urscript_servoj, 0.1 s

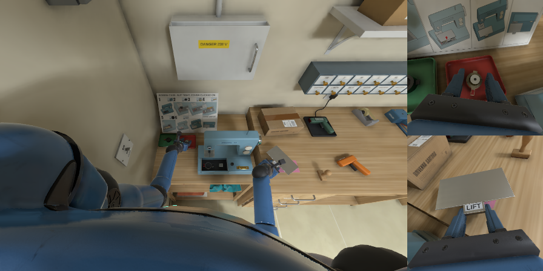R joints -5 -8 93 -44 -56 -116, 506 -302 922, 56 -52 -65, -68 -73 0, 44. L joints 12 5 62 34 -24 136, 584 273 830, 74 -8 -67, -10 -99 0, 48. Torso joints 832. Base. Head 15 57. Camera 98 18 1744, 52 14 -84, 25 -97 0
servoj([-0.0959, -0.1326, 1.6159, -0.7609, -0.9721, -2.0205]) # right
rq_move(137) # right
servoj([0.2146, 0.0881, 1.0844, 0.5901, -0.4275, 2.3733]) # left
rq_move(125) # left
set_torso([0.832])
set_base([0.000, 0.000, 0.0000])
set_head([0.2560, 1.0017])

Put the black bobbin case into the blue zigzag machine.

servoj([-0.0972, -0.1336, 1.6166, -0.7647, -0.9714, -2.0174]) # right
rq_move(164) # right
servoj([0.2146, 0.0824, 1.1042, 0.5738, -0.4392, 2.3913]) # left
set_base([0.000, 0.000, -0.0004])
set_head([0.2544, 1.0010])
